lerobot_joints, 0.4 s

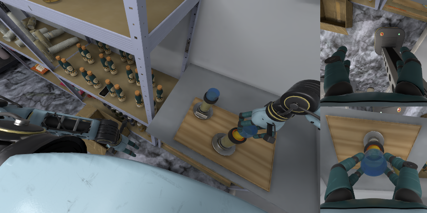R joints 66 69 -76 123 -102 87 150, 393 -252 249, 1 0 -100, 11 99 0, 40, tips 20 -27 130, 19 29 131, -19 29 131, -19 -28 131. L joints 21 76 -82 138 32 -67 164, 199 239 82, 0 0 -100, 0 -100 0, 112, tips 19 66 131, 19 -66 131, -19 -66 131, -19 66 131. Torso joints 894. Base. Camera 116 22 728, 48 16 -86, 31 -95 0
{"right_j1.pos": 66.1, "right_j2.pos": 68.6, "right_j3.pos": -76.0, "right_j4.pos": 123.2, "right_j5.pos": -102.2, "right_j6.pos": 87.4, "right_j7.pos": 150.1, "right_grip.pos": 36, "right_thumb_x.pos": 19.8, "right_thumb_y.pos": -27.1, "right_thumb_z.pos": 129.9, "right_index_x.pos": 18.6, "right_index_y.pos": 29.0, "right_index_z.pos": 130.9, "right_middle_x.pos": -18.6, "right_middle_y.pos": 29.3, "right_middle_z.pos": 130.6, "right_ring_x.pos": -18.6, "right_ring_y.pos": -28.2, "right_ring_z.pos": 130.6, "left_j1.pos": 21.5, "left_j2.pos": 75.5, "left_j3.pos": -82.1, "left_j4.pos": 137.9, "left_j5.pos": 32.0, "left_j6.pos": -66.9, "left_j7.pos": 164.0, "left_grip.pos": 100, "left_thumb_x.pos": 18.6, "left_thumb_y.pos": 66.1, "left_thumb_z.pos": 131.0, "left_index_x.pos": 18.6, "left_index_y.pos": -66.1, "left_index_z.pos": 131.0, "left_middle_x.pos": -18.6, "left_middle_y.pos": -66.1, "left_middle_z.pos": 131.0, "left_ring_x.pos": -18.6, "left_ring_y.pos": 66.1, "left_ring_z.pos": 131.0, "t1.pos": 894.0, "forward.pos": 0.0, "left.pos": 0.0, "turn_left.pos": 0.0}

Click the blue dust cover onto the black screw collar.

{"right_j1.pos": 62.1, "right_j2.pos": 67.1, "right_j3.pos": -78.5, "right_j4.pos": 121.0, "right_j5.pos": -106.8, "right_j6.pos": 82.7, "right_j7.pos": 150.0, "right_grip.pos": 22, "right_thumb_x.pos": 18.8, "right_thumb_y.pos": -0.2, "right_thumb_z.pos": 119.9, "right_index_x.pos": 18.6, "right_index_y.pos": -13.4, "right_index_z.pos": 109.4, "right_middle_x.pos": -18.6, "right_middle_y.pos": -13.6, "right_middle_z.pos": 109.2, "right_ring_x.pos": -18.6, "right_ring_y.pos": 13.5, "right_ring_z.pos": 109.3, "left_j1.pos": 21.4, "left_j2.pos": 75.5, "left_j3.pos": -82.1, "left_j4.pos": 137.9, "left_j5.pos": 31.9, "left_j6.pos": -66.8, "left_j7.pos": 164.0, "left_grip.pos": 100, "left_thumb_x.pos": 18.6, "left_thumb_y.pos": 66.1, "left_thumb_z.pos": 131.0, "left_index_x.pos": 18.6, "left_index_y.pos": -66.2, "left_index_z.pos": 131.0, "left_middle_x.pos": -18.6, "left_middle_y.pos": -66.2, "left_middle_z.pos": 131.0, "left_ring_x.pos": -18.6, "left_ring_y.pos": 66.2, "left_ring_z.pos": 131.0, "t1.pos": 894.0, "forward.pos": -0.1, "left.pos": -0.1, "turn_left.pos": 0.0}
